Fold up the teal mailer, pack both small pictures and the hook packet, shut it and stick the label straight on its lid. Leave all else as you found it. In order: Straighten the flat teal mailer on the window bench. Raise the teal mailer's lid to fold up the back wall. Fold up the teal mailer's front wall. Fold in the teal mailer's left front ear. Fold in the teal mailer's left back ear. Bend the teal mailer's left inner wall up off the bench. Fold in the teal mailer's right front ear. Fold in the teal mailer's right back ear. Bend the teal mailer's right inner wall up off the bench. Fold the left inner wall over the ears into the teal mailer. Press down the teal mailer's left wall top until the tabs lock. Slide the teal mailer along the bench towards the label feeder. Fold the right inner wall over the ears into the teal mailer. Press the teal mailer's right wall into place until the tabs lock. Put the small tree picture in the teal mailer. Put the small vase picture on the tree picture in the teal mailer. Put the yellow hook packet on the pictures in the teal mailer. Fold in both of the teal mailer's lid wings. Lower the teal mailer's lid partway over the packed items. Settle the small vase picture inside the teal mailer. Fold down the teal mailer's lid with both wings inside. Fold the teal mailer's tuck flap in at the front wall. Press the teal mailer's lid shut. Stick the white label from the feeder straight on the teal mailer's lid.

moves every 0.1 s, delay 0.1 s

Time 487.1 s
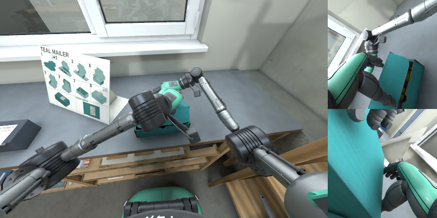C550 R500606356465594500407465488080t515499624i521594625m504594625r488595622l472594607e565581284 L509582318494595530444522420096t515512623i521396625m504394625r487393622l472395602e424584271 E496540

L498508507501500499500e492499497
L498509507
L498509508501500499500
L498509508
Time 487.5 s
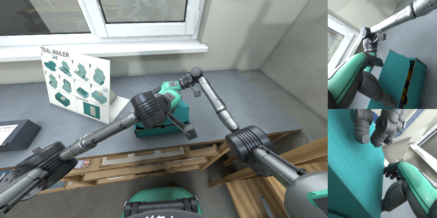C550 R500606356465594500407465488080t515499624i521594625m504594625r488595622l472594607e565581285 L508585321495595531444522420096t516513623i521396625m504394625r487393622l472395602e423583271 E496540

Rt500500501 L499508509500500500500
L499508509499500501500t498498500
L499507509499501501500t497497501
L499504506
